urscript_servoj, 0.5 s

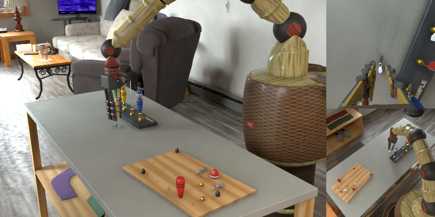R joints 24 46 24 64 0 46 40, 686 -287 56, 0 0 -100, -90 -44 0, 24. Torso joints 287. Base. Camera 1149 1339 628, -37 -88 -31, -92 39 -3
servoj([0.4149, 0.7944, 0.4214, 1.1206, 0.0057, 0.8045, 0.6976])
rq_move(209)
set_torso([0.287])
set_base([0.000, 0.000, 0.0000])

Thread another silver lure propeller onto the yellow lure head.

servoj([0.4158, 0.8445, 0.4311, 1.0958, 0.0016, 0.7693, 0.7137])
